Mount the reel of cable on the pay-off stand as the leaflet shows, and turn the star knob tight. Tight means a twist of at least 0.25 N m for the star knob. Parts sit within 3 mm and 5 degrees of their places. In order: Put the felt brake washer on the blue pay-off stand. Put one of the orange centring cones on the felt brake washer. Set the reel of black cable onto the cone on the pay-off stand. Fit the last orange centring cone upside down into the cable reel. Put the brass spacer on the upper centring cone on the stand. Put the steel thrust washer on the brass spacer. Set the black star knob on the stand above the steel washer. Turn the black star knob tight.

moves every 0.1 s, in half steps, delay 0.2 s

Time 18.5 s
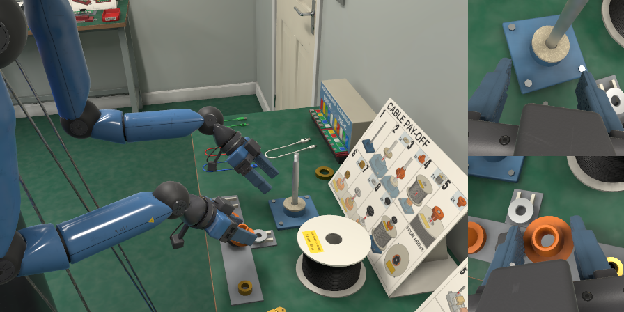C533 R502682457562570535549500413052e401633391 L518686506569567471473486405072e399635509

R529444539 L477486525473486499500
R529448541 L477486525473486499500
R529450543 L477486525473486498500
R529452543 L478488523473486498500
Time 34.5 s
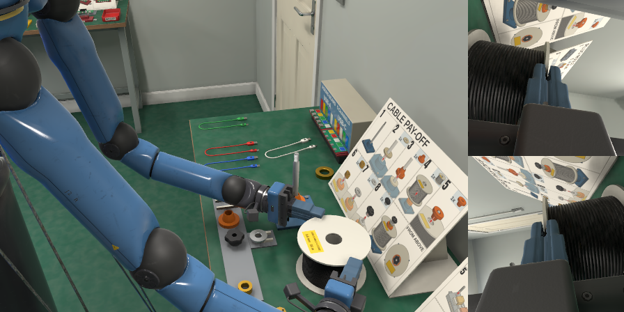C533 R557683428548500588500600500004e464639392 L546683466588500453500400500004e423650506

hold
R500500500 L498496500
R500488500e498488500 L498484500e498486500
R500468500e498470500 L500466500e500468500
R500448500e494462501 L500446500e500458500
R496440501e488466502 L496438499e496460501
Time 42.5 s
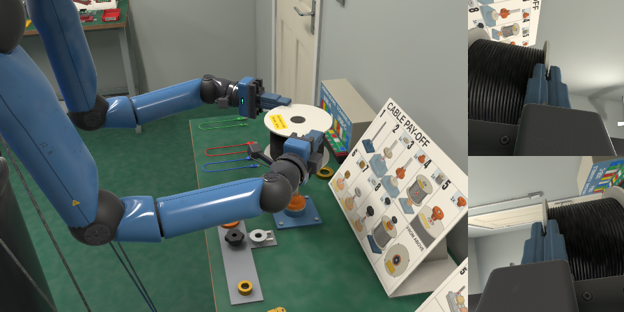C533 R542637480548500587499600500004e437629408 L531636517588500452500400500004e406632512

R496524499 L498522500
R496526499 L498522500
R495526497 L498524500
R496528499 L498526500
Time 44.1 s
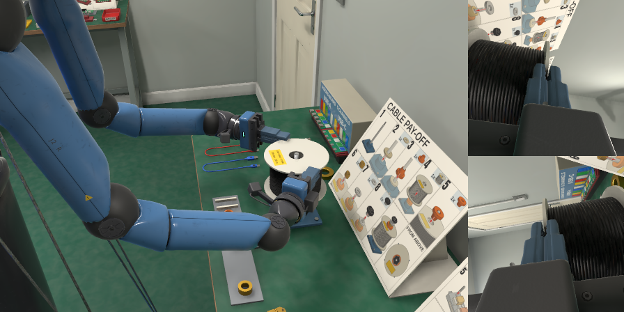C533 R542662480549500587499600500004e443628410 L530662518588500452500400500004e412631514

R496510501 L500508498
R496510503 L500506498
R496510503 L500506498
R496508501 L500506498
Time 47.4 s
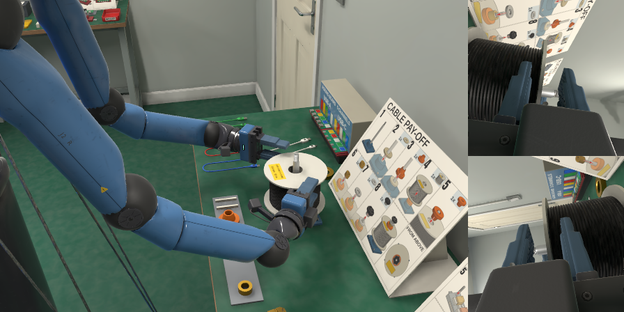C533 R542671480548500588500600500032e451625412 L530670517588500453500400500032e416630516

hold
hold
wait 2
L500502500
hold
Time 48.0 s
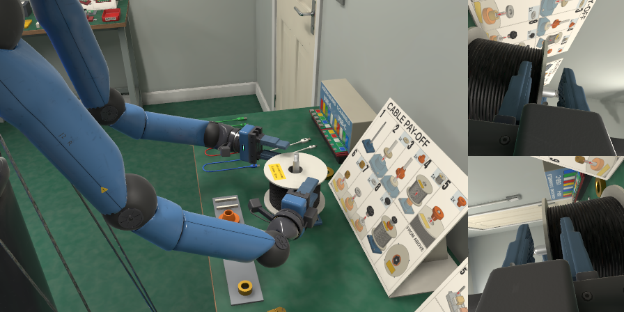C533 R542672480548500588499600500032e451625412 L530671517588500453500400500032e416630516

hold
hold
R497498495 L496498503
R496498489 L493498506
R494500483 L485500507
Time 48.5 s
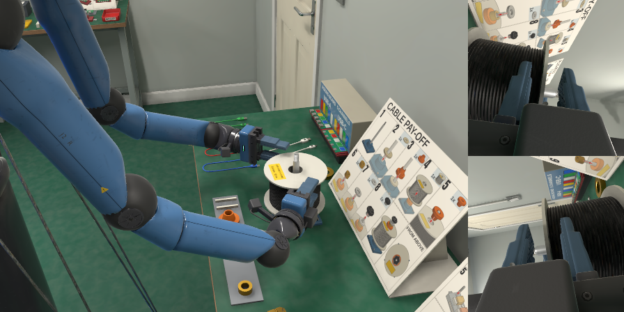C533 R542672480548500588499600500032e450625411 L530671517588500453500400500032e416630516

R493500477 L480500510
R488498474 L478500513
R484498475 L476498513
R486500481 L474498512
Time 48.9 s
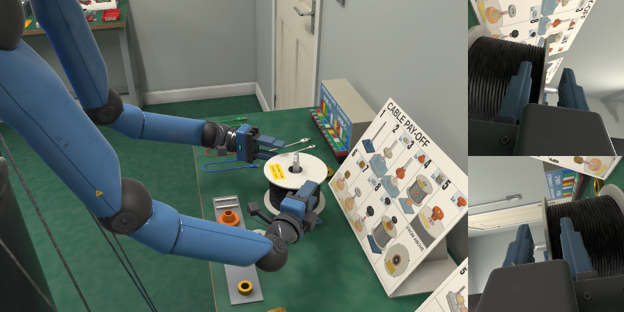C533 R540672476548500588499600500032e447626409 L527671519588500453500400500032e413631515

R488498490 L475498509
R485498497498500500500 L479496508500502498500
R482500500494500501500 L481498508
R478504501491500504500 L479498506500504500500
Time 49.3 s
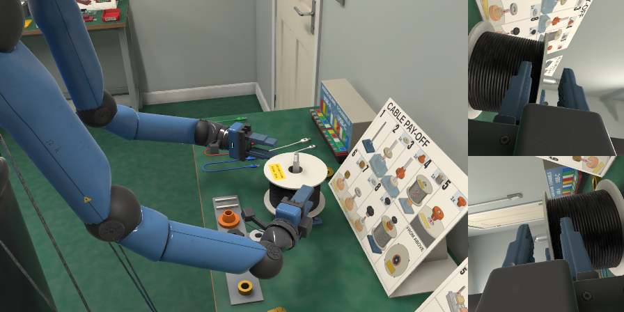C533 R537671472548500588499600500032e442628408 L521671522588500453500400500032e410631514

R476504501489498506500 L477496505500506500500
R475504499485498507500 L474494503500508500500
R473504499482500510500 L474496503500508500540
R469506500478500511500 L476496503500510500500
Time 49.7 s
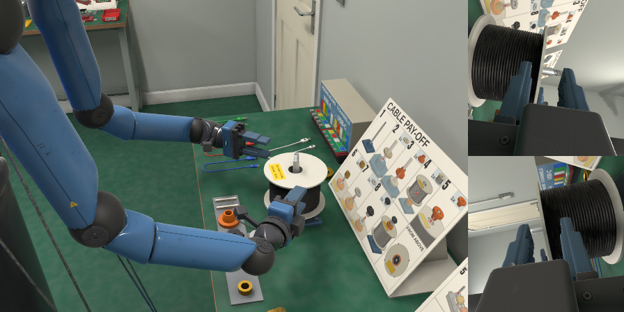C533 R532672472547509588496600492032e434630406 L517670523586500450499400500032e408631514

R467508501476498511500 L476494503500510500500
R465510499474498514500 L476494503500510500500
R465510499472500514500 L476494501500512500500
R465508499472500514500 L480494500500512500500
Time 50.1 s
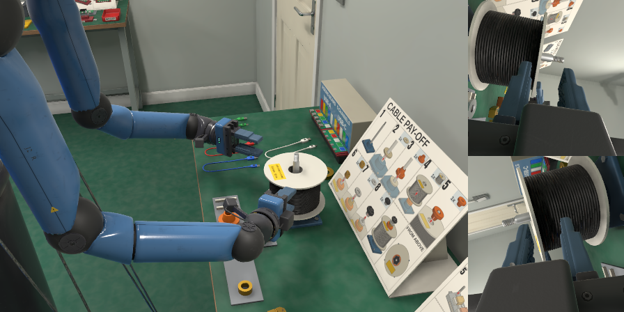C533 R525674472545528585487596475032e424631404 L511669524583500444500400500046e407631514

R465508499470498514538 L481494498500510500500
R467510499470498514500 L484494499500510500500
R469510500470500514500 L484494499500510500500
R469510500472500514500 L486496501500508500500
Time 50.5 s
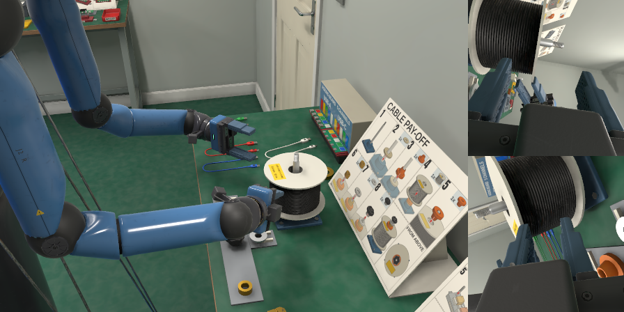C533 R518676472540551576477586455032e419632403 L506668524578500437500400500072e407631514

R469510498472498514500 L490498502500506500500
R469510496474498514500 L493496504500504500500
R471508500476498511500 L494496501
R474510503476500511500
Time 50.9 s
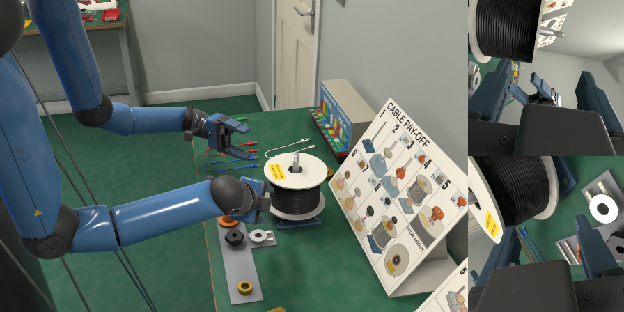C533 R511678472533570564469572438070e418632403 L504667524574500433500400500072e408631515

R477512509476500511500
R474514514474498514500
R471516516474498514500
R472518522474498514500
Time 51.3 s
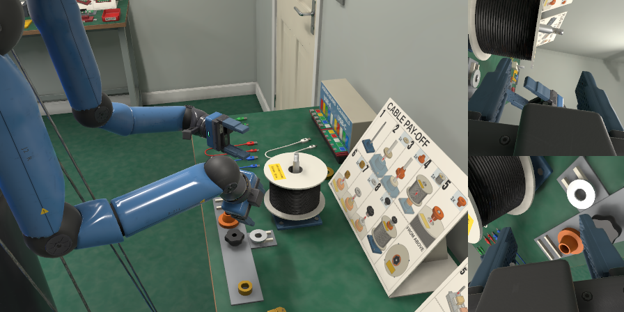C533 R505681473526583549464556426070e421632405 L503667524574500433500400500072e408631515

R473520526472500514500
R473522526472500514500
R473524526474498514500
R473524528476498513500
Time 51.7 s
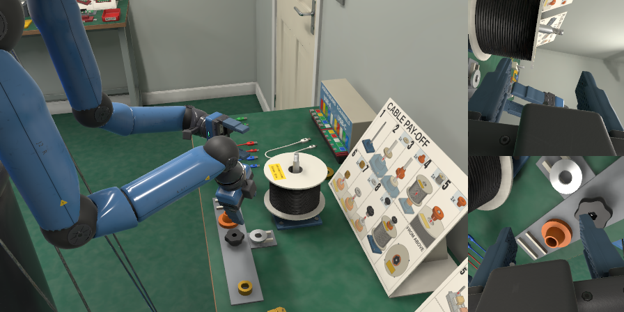C533 R499685478517594531459535416070e427631411 L503667525574500433500400500072e408631515

R476524530476500513500
R479520527478500511500
R481518526479498508500
R483518524483498508500
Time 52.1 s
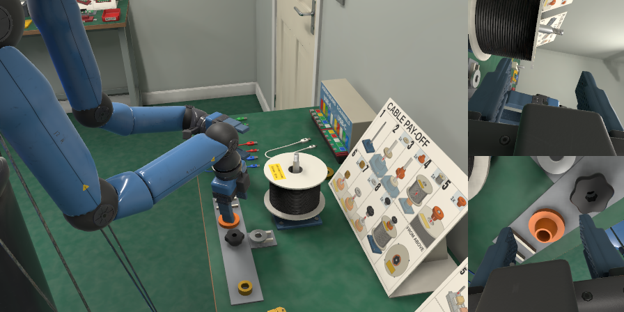C533 R493691485507599513457515411070e434628421 L503667525574500433500400500072e408631515

R488516519487500507500
R490510512491500506500
R493504508
R496500503498500502500
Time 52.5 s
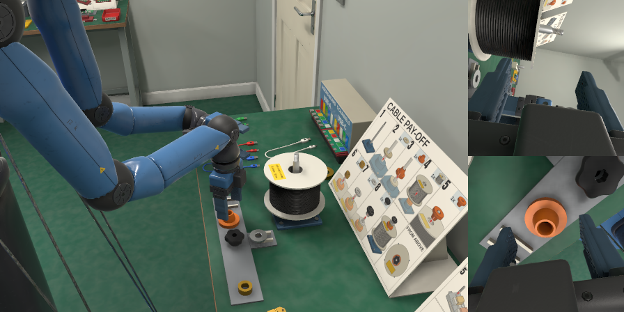C533 R490695489501600501457501410070e439625429 L503667525574500433500400500072e408631515

hold
hold
R500500500
hold
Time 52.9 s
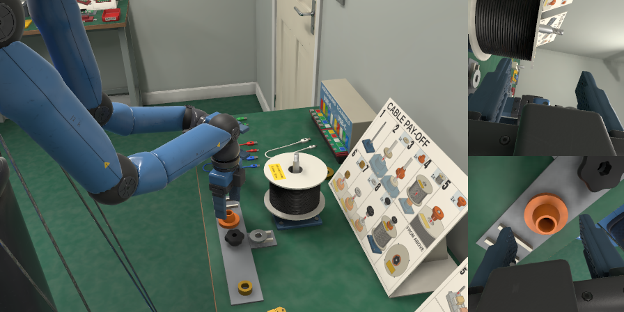C533 R490695490500600500457499410070e439625429 L503667525574500433500400500072e408631515

R500502500
R500504500
R500506500
R500510500
R500514500
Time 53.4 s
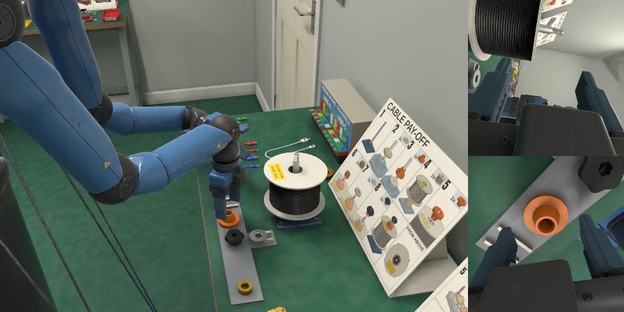C533 R490696490500600500457499410070e439625430 L503667525574500433500400500072e408631515

R500516500
R500518498
R500518498
R502520498
